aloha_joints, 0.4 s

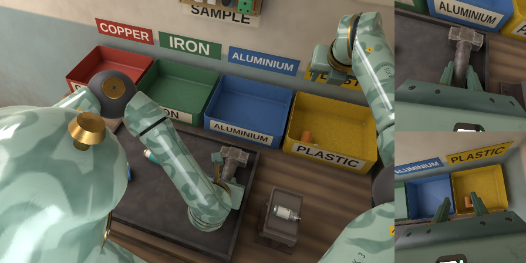R joints 119 27 -100 57 -110 82 -2, 733 -222 246, 51 8 -86, 17 -99 1, 49. L joints 112 -15 -122 100 -156 99 102, 485 -77 28, 74 9 -67, 11 -99 -1, 30. Torso joints 262. Base. Camera 86 -189 711, 58 29 -76, 45 -89 0
[1.959, -0.261, -2.129, 1.738, -2.729, 1.735, 1.776, 0.27, 2.082, 0.464, -1.739, 0.992, -1.925, 1.425, -0.036, 0.44, 0.262, 0.000, 0.000, 0.000]

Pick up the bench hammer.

[2.048, -0.104, -1.994, 1.887, -2.681, 1.598, 1.737, 0.00, 2.081, 0.464, -1.739, 0.992, -1.925, 1.424, -0.035, 0.44, 0.263, 0.000, 0.000, 0.000]
